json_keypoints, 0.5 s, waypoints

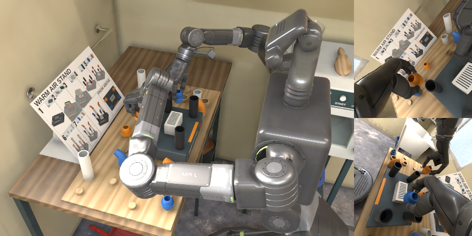R 409 -244 208, 1 0 -100, 32 95 0, 34, tips 15 23 124, 23 72 125, 5 71 125, -10 42 56, -22 42 51. L 496 -84 214, 1 1 -100, -94 34 -1, 34, tips 15 -23 124, 24 -72 125, 6 -71 125, -10 -42 56, -22 -42 51. Base. Camera 90 770 1009, 23 -72 -65, -95 -31 0
{"right": {"points": [407.8, -243.4, 328.4, 400.4, -269.3, 208.5, 417.6, -218.5, 208.4], "thumb": [14.8, 22.9, 124.0], "index": [23.3, 72.0, 125.5], "middle": [4.6, 71.1, 125.0], "ring": [-9.9, 42.1, 56.2], "little": [-21.7, 41.9, 51.0]}, "left": {"points": [494.5, -84.6, 334.2, 470.5, -74.7, 214.0, 521.0, -93.0, 214.4], "thumb": [14.7, -23.0, 124.0], "index": [24.4, -72.4, 125.2], "middle": [6.0, -71.0, 124.6], "ring": [-9.8, -42.5, 55.8], "little": [-22.2, -42.0, 51.1]}, "base": [0.0, 0.0, 0.000]}

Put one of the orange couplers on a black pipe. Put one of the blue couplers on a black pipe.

{"right": {"points": [356.2, -293.9, 335.1, 350.7, -312.3, 215.1, 360.9, -274.7, 215.2], "thumb": [18.8, 58.5, 110.9], "index": [20.9, 51.7, 119.5], "middle": [5.1, 53.6, 118.7], "ring": [-10.0, 42.3, 56.0], "little": [-21.3, 41.9, 50.8]}, "left": {"points": [462.4, -100.7, 331.2, 445.1, -92.8, 211.2, 481.1, -107.4, 211.3], "thumb": [18.9, -58.2, 110.8], "index": [21.0, -51.0, 119.2], "middle": [5.7, -54.4, 118.6], "ring": [-9.9, -42.3, 55.8], "little": [-21.5, -41.2, 50.8]}, "base": [-0.2, 0.0, 0.000]}
